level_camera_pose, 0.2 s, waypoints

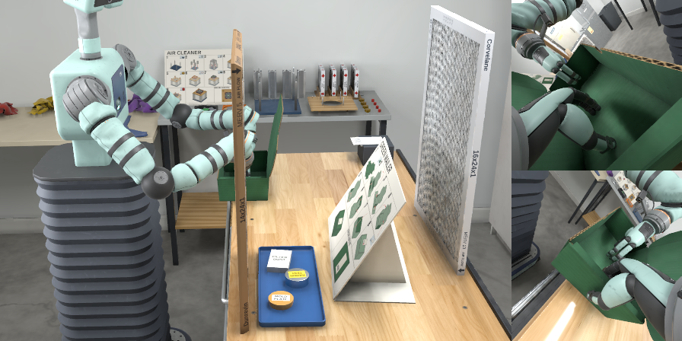R -54 833 1821, 7 98 -18, 5 17 98, 5, tips 13 34 103, 17 51 104, 3 52 104. L -47 856 1981, 7 100 -1, 2 1 100, 51, tips 11 -6 104, 18 -69 105, 3 -70 105. Base. Camera 1821, -1 39 92, 100 2 0
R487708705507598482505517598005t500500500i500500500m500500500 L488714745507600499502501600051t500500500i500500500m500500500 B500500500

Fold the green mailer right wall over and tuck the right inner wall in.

R487708705511599506504494600000t504529483i500482492m501491496 L489716746507600500502500600056t499502499i500492500m500499500
